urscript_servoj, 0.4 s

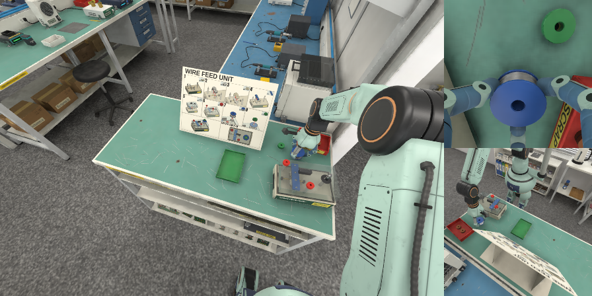R joints -5 45 82 0 45 34, 568 47 861, 0 0 -100, 87 -49 0, 42, tips 0 -29 146, 26 15 146, -24 14 146. Torso joints 284. Base. Camera 41 232 1525, 55 18 -82, 31 -95 0
servoj([-0.0786, 0.7871, 1.4388, -0.0081, 0.7859, 0.5946])
rq_move(180)
set_thumb([0.000, -0.029, 0.146])
set_index([0.026, 0.015, 0.146])
set_middle([-0.024, 0.014, 0.146])
set_torso([0.284])
set_base([0.000, 0.000, 0.0000])

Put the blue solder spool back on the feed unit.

servoj([-0.0627, 0.6372, 1.5164, -0.0027, 0.8582, -0.0348])
rq_move(206)
set_thumb([0.000, -0.016, 0.142])
set_index([0.010, 0.005, 0.140])
set_middle([-0.008, 0.004, 0.139])
